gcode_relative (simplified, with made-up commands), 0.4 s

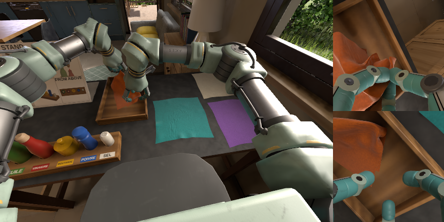R 548 57 99, 27 23 -93, -93 -18 -32, 41, tips 0 -29 147, 25 14 146, -25 14 146. L 750 129 123, 49 -8 -87, 87 3 49, 0, tips 0 8 146, 6 -1 145, -9 -5 146. Base. Head -10 48. Camera 105 -13 471, 65 -12 -75, -17 -98 0

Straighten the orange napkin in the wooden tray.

T1 G91 G1 X0.0 Y0.0 Z0.0 A0.0 B0.0 C0.0 S41.3
T2 G91 G1 X4.7 Y-16.6 Z-10.1 A-1.4 B-0.8 C0.0 S0.0
